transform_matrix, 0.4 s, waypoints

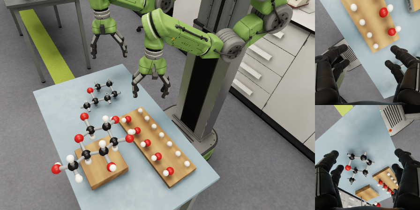R 408 -157 164, -3 15 -99, -80 59 12, 116, tips 18 -67 148, 18 64 149, -18 64 149, -18 -64 149. L 394 112 142, 8 8 -99, 83 -56 2, 87, tips 18 55 147, 18 -49 147, -18 -49 147, -18 49 147. Base. Camera 781 573 716, -47 -50 -73, -78 62 8
right matrix: -0.604 -0.797 -0.033 0.408 -0.791 0.593 0.153 -0.157 -0.102 0.119 -0.988 0.164; gripper: 0.116; thumb: 0.018 -0.067 0.148; index: 0.018 0.064 0.149; middle: -0.018 0.064 0.149; ring: -0.018 -0.064 0.149
left matrix: 0.553 0.830 0.077 0.394 0.826 -0.558 0.083 0.112 0.112 0.018 -0.994 0.142; gripper: 0.087; thumb: 0.018 0.055 0.147; index: 0.018 -0.049 0.147; middle: -0.018 -0.049 0.147; ring: -0.018 0.049 0.147
base: 0.000 0.000 0.000

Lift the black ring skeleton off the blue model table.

right matrix: 0.105 -0.985 -0.137 0.455 -0.964 -0.134 0.228 -0.128 -0.243 0.108 -0.964 0.151; gripper: 0.126; thumb: 0.018 -0.071 0.147; index: 0.018 0.071 0.146; middle: -0.018 0.071 0.146; ring: -0.018 -0.071 0.146
left matrix: -0.202 0.968 0.152 0.408 0.974 0.182 0.132 0.106 0.100 0.175 -0.979 0.141; gripper: 0.057; thumb: 0.018 0.040 0.147; index: 0.018 -0.030 0.147; middle: -0.018 -0.030 0.147; ring: -0.018 0.030 0.147
